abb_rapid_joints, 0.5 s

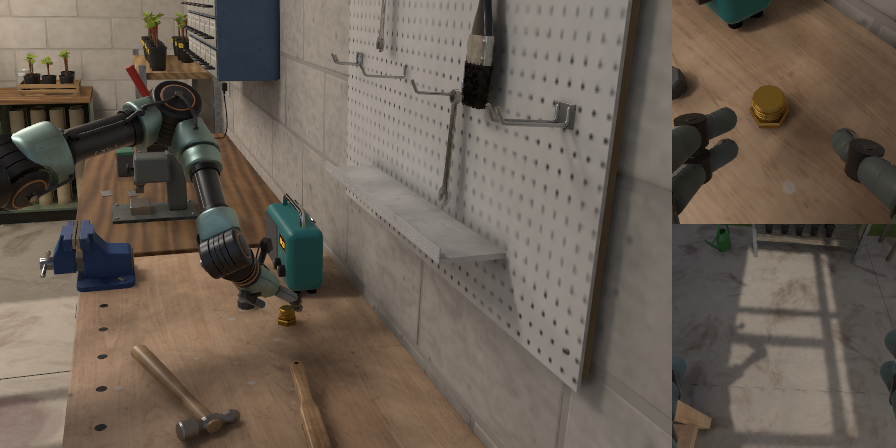R joints 50 110 125 -98 104 -35, 353 -526 500, 56 -57 -60, -66 -75 10, 126, tips 0 -75 146, 12 74 147, -12 74 147. L joints -36 108 120 -130 87 53, 357 592 73, -3 75 -67, 100 3 -1, 62, tips 0 40 146, 12 -39 147, -12 -39 147. Torso joints 700. Camera 1076 -513 651, -45 84 -30, 88 48 2
T_ROB_R: MoveAbsJ [50.4,110.4,124.7,-98.5,103.5,-35.2], vmax, fine, tool0;
T_ROB_R: g_MoveTo 126.1;
T_ROB_R: Set_thumb [0.0,-74.9,145.6];
T_ROB_R: Set_index [11.5,73.6,146.7];
T_ROB_R: Set_middle [-11.5,73.6,146.7];
T_ROB_L: MoveAbsJ [-36.1,108.2,119.8,-130.4,86.8,53.1], vmax, fine, tool0;
T_ROB_L: g_MoveTo 62.2;
T_ROB_L: Set_thumb [0.0,40.4,146.0];
T_ROB_L: Set_index [11.5,-38.9,146.9];
T_ROB_L: Set_middle [-11.5,-38.9,146.9];
Set_torso [700.0];

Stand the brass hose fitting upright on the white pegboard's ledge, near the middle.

T_ROB_R: MoveAbsJ [50.2,110.7,124.7,-98.3,103.2,-35.2], vmax, fine, tool0;
T_ROB_L: MoveAbsJ [-38.5,111.7,120.2,-128.0,85.1,57.5], vmax, fine, tool0;
T_ROB_L: g_MoveTo 62.3;
T_ROB_L: Set_thumb [0.0,40.4,146.1];
T_ROB_L: Set_index [11.5,-39.2,146.9];
T_ROB_L: Set_middle [-11.5,-39.2,146.9];
